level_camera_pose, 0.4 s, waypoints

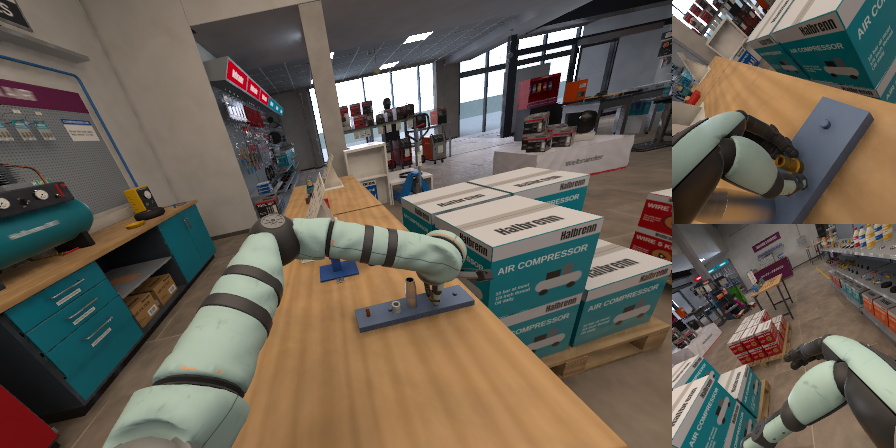R 347 97 -99, 13 36 92, 97 14 -19, 81, tips 13 -10 103, 18 89 104, 3 90 105. L 160 408 438, 0 100 0, -10 0 -99, 16, tips 13 -24 105, 20 -53 106, 5 -53 106. Base. Head 47 12. Camera 437, -7 37 93, 98 19 0
R587524225513536592597514481081t500500500i500500500m500500500 L540602359500600500490500401016t500500500i500500500m500500500 B500500500 E500500

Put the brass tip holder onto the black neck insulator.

R587524226513536592597514481081 L540601360501600500490500401000t500491498i499504499m500503499
